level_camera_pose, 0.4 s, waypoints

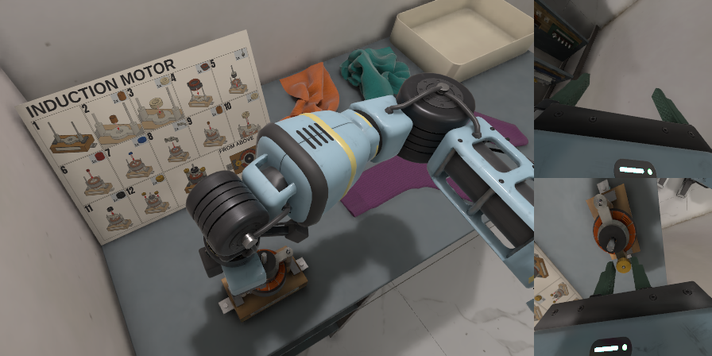R -43 557 178, 0 100 -1, 40 -1 -92, 29. L 169 856 -397, -60 76 25, -33 6 -94, 110. Base. Camera 1507, 0 84 54, 100 0 0
R489639295500600499540499408029 L542714151440576525467506406110 B500500500

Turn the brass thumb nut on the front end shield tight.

R489639295500600499540499408022
